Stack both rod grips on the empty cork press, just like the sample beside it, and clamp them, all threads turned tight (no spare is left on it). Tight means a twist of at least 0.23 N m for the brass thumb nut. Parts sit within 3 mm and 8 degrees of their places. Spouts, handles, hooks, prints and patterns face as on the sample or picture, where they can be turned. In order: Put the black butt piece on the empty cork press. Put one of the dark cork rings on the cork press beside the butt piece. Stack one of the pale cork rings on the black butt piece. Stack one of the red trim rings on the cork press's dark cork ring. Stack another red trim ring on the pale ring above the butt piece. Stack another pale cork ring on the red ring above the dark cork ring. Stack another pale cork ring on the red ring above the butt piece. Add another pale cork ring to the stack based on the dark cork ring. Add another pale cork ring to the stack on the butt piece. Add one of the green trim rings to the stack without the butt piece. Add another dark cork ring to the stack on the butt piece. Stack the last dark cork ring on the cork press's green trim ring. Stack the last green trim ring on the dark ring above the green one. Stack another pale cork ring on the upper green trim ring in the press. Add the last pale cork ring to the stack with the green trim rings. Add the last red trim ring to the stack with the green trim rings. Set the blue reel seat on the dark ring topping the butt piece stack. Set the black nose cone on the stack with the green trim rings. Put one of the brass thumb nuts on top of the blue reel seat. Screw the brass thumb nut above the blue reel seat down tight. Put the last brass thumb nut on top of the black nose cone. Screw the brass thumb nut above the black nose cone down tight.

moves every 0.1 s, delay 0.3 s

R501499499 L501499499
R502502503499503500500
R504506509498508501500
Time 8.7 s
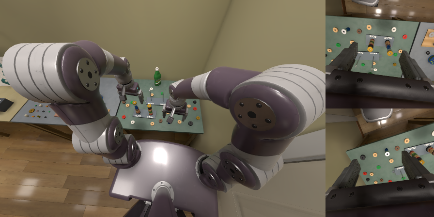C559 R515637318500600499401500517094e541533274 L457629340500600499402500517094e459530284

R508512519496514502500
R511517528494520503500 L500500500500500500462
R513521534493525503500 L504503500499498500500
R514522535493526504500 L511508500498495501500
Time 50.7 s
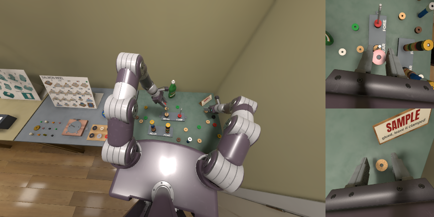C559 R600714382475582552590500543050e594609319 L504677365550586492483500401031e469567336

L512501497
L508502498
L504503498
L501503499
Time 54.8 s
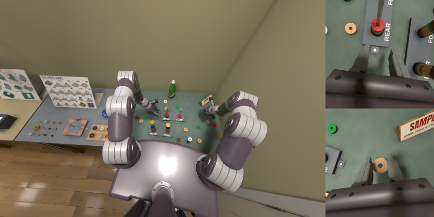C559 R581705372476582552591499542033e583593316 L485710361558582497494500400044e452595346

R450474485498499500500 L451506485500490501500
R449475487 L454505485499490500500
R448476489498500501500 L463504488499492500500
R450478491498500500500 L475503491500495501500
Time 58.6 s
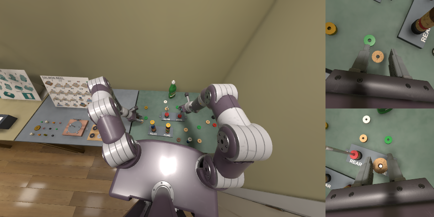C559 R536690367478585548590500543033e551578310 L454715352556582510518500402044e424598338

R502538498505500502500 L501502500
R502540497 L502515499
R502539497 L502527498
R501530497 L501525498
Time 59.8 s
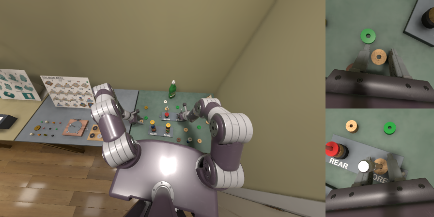C559 R536717367475582552590500543033e552604314 L454726352556582510518500402044e424610339

R501499499500500500500
hold
R501498498 L500498499
R504494491 L501491499500499500494
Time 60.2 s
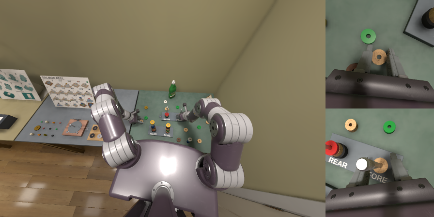C559 R537718367476582552590500543047e551604314 L454726352557582510518500402033e424609339

R508489482 L504481500
R514486471500498500503 L514472502
R520486463500495500500 L526466504
R527492457500490500500 L535465506500501501500
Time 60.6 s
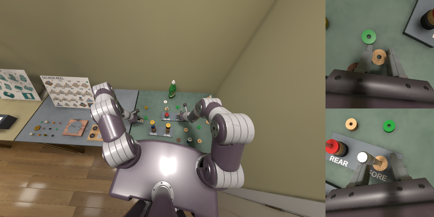C559 R538715363476582552590500543047e553601312 L455723352556582510519500402033e425606338

R531500454500485500500 L539466508
R532504453500482500500 L541467509
R532504452499482500500 L541466509500500500500
R532503451499482500500 L540466508
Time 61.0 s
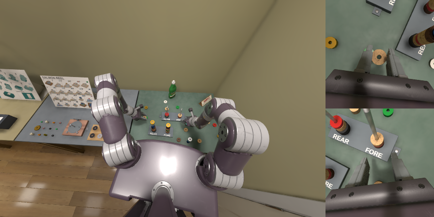C559 R548712347469582548584499555050e564596307 L467709355555583510518500402033e437592341

R532503450500482500500 L539466508500500500500
R532503451500482500500 L539467508500500500500
R531503454499483500500 L539467508
R524503463499486500500 L538468508500500500500
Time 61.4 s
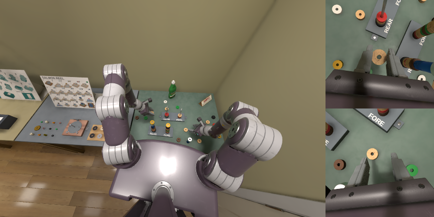C559 R561713327457582539567500574050e584597300 L483695359554584510518500402033e452578340

R517502473499490499500 L536470508
R509501485499494499500 L528476507500500500500
L518483504
L508491502
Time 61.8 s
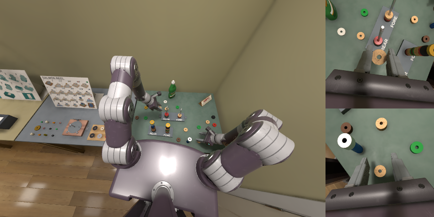C559 R571714312450581530551500586050e598598292 L499682363553584510519500402033e465567336

hold
L499499499500500500500
hold
hold
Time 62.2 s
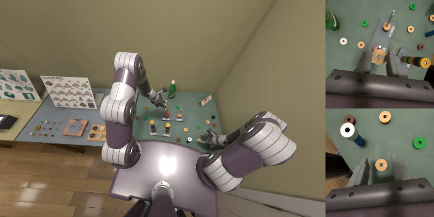C559 R572714311450582528549500587050e599598292 L504678365553584510518500402033e469564333

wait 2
R498499499 L498500500
L497500500
R498499500
hold
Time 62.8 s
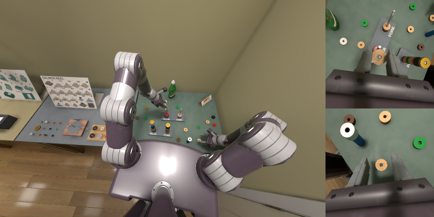C559 R572714311450582528549500587050e599598292 L504678365552585510518500402033e469564333

hold
hold
L505499499
L511499500
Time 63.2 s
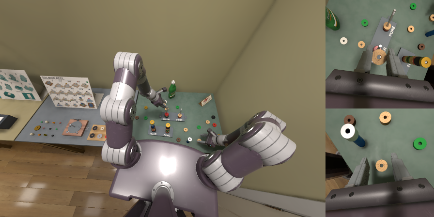C559 R572714311450582528549500587050e599598292 L504678365553585510518500402033e469564333

L515500501
L514501501
L509502501
L504503500
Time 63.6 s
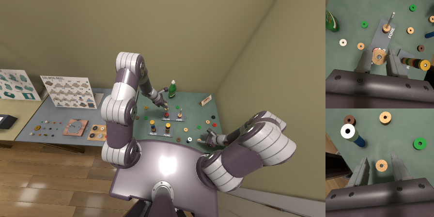C559 R572714311450582528549500587050e599598292 L508678365552585510518500402033e471565333

L501503499
L499504499
L499505499
L499506499
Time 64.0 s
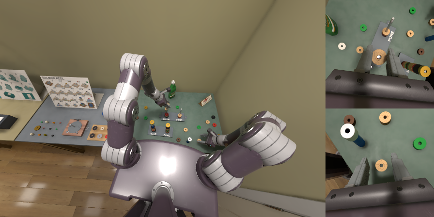C559 R572714311450582528549500587050e598598292 L511679366552585510518500402033e473566334

L499504499
hold
hold
hold
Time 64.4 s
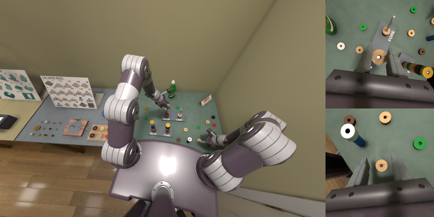C559 R572714311450582528549500587050e599598292 L511682366552585510518500402033e474568335

L500504499
L501510499
L500519500
L500528499
L499536499500500497500
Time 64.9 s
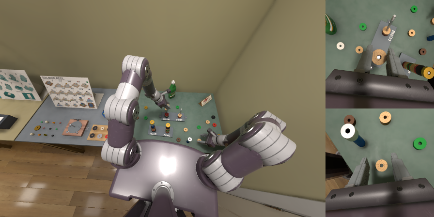C559 R572714311450582528549500587050e599598292 L511684366552585510518500402033e474570336

R499502499 L498541499501500495500
R499516498 L498543499
R499528498 L498542499
R499526498 L499531499
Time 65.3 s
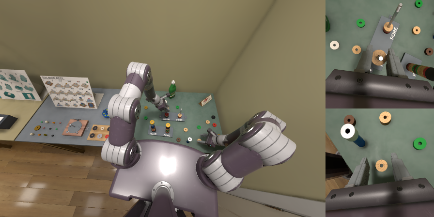C559 R572715311450582528549500587050e598598292 L511698366555583509518499402033e474583341

R500516499 L499518499
R500508499 L499508499
R499504498 L499504498
R499501499 L499501499
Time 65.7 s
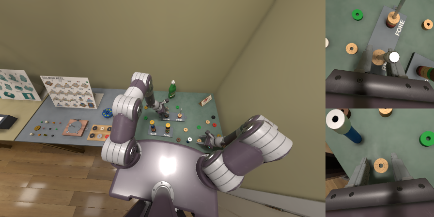C559 R572725311450582528549500587050e599608292 L510712365556582510518500402033e474596344

hold
L499500499
R499499499500500500479 L499500499500500500514
hold
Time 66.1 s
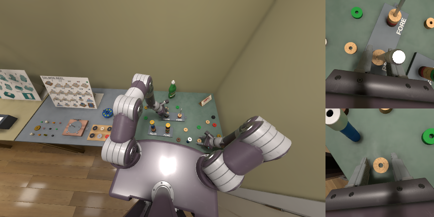C559 R572726311450582528549500587050e599609293 L511713365556582510518500402033e474597344

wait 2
R499498500500500500496 L498498499
R499490500 L492495498
R498481503 L485491497500500500497
R491473513 L475487497
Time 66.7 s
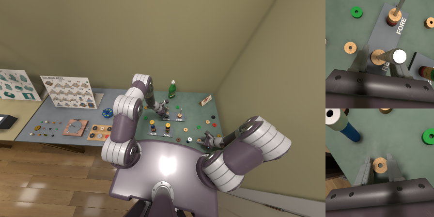C559 R572726311450582528549500587032e599609293 L510713365556582510518500402047e474597344

R482470525500500499500 L467486500
R477469534 L467494515
R475471538500500500500 L473504529
R476472540 L492511536
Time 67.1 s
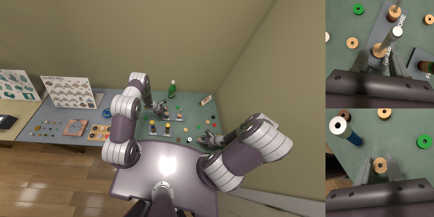C559 R569718315451582528549500587032e594599297 L503709365556582510518500402044e466593344

R476472540500500500500 L513513536
R477471539 L530511529
R476472538500500500500 L537508520501500500500
R476472538 L532505513
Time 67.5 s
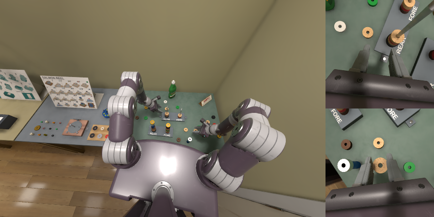C559 R560706330452583527550500587032e581588305 L497711376557582510518499402044e463600347

R476472539500500500500 L522503508
R476472538 L512501504
R477474536500500499500 L504500500
R482479528
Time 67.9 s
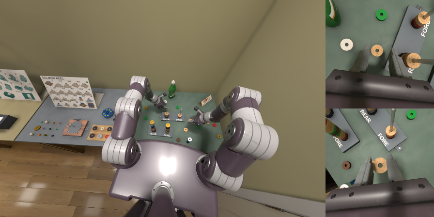C559 R550695346453584526549501587032e569579311 L508715385556582510518500402044e471606348

R488485519
R495492509
R498497503
hold
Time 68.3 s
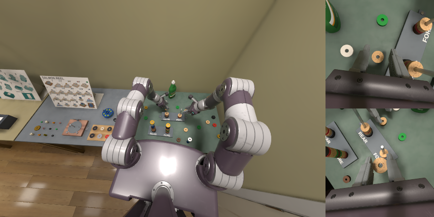C559 R541685361454585526549500587032e563573314 L511716385556582510518500402044e472606348

R500499499
hold
hold
R501499498
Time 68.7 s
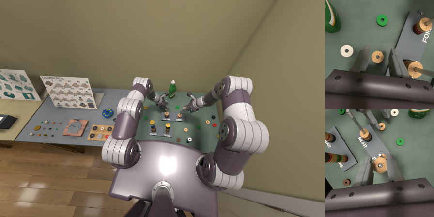C559 R540684362454585526549500587032e562573315 L511716385556582510518500402044e472606348

hold
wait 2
R494500502
R489501505
R487501507 L500499499
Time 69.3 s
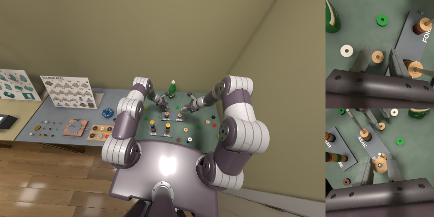C559 R541684362454585526549500587032e562573314 L511716385556582510518500402044e472606348

R488501507
R492502504
R495502501
R498503500
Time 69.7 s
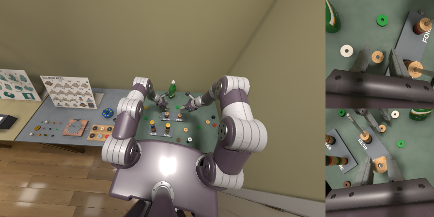C559 R536685364454585526549500587032e559575316 L511716385556582510518500402044e472606348

R500504499
R500505499
R500506499
hold
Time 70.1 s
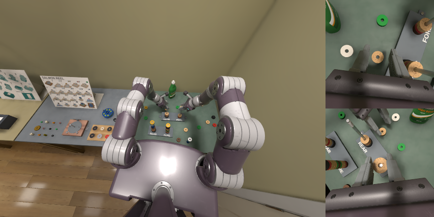C559 R535686365454585526549500587032e559576317 L511716385556582510518500402044e472606348

hold
R500499499
hold
R500500499
